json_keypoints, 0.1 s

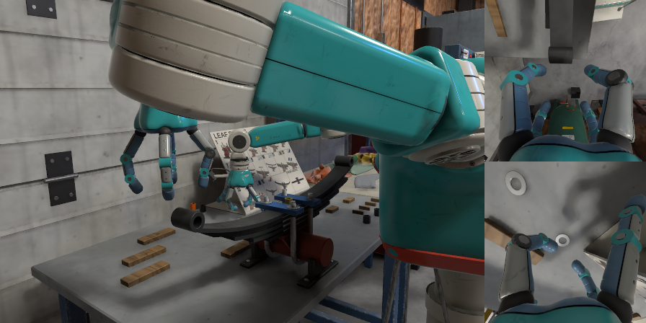R 604 -190 37, 0 1 -100, -19 -98 -1, 33, tips 0 -23 111, 95 0 110, 0 23 111, -96 0 109. L 376 367 262, -1 -1 -100, -78 -63 1, 77, tips 0 45 123, 45 0 123, 0 -45 123, -45 0 123. Base. Camera 18 755 381, 51 -84 -17, -86 -52 -3
{"right": {"points": [603.7, -190.2, 156.8, 609.3, -163.6, 36.9, 599.0, -215.6, 36.6], "thumb": [0.0, -23.1, 111.3], "index": [94.7, 0.0, 109.9], "middle": [0.0, 23.3, 111.3], "ring": [-96.1, 0.0, 108.5]}, "left": {"points": [376.9, 367.6, 381.7, 338.4, 336.6, 262.1, 413.9, 397.1, 261.3], "thumb": [0.0, 45.0, 122.8], "index": [44.8, 0.0, 123.2], "middle": [0.0, -45.2, 123.2], "ring": [-45.4, 0.0, 123.2]}, "base": [0.0, 0.0, 0.000]}

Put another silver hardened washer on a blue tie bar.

{"right": {"points": [601.5, -186.0, 134.3, 607.3, -157.7, 14.4, 596.3, -213.2, 14.2], "thumb": [0.0, -25.0, 111.3], "index": [96.1, 0.0, 108.6], "middle": [0.0, 25.3, 111.3], "ring": [-96.2, 0.0, 108.8]}, "left": {"points": [376.8, 367.7, 381.6, 338.4, 336.8, 262.0, 413.7, 397.1, 261.2], "thumb": [0.0, 45.4, 122.8], "index": [44.5, 0.0, 123.2], "middle": [0.0, -45.0, 123.2], "ring": [-45.0, 0.0, 123.2]}}
